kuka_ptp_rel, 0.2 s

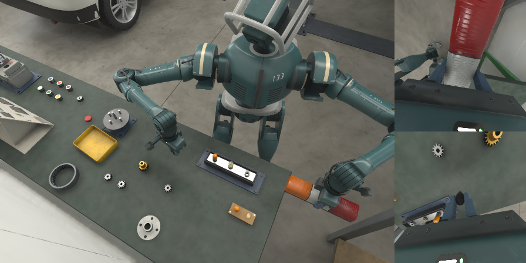R joints 78 74 -72 127 -89 97 -98, 351 -293 134, 0 1 -100, -49 -87 -1, 19. L joints 88 57 -85 106 -89 94 -59, 444 261 125, -2 -1 -100, 95 -31 -1, 58. Torso joints 405. Base. Camera 767 -64 975, -52 -16 -84, -19 98 -6

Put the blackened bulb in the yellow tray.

R: PTP_REL {A1 -1.41, A2 7.00, A3 0.76, A4 -2.49, A5 -0.06, A6 -1.07, A7 -5.32}
R: GRIP(13.0)
L: GRIP(47.6)
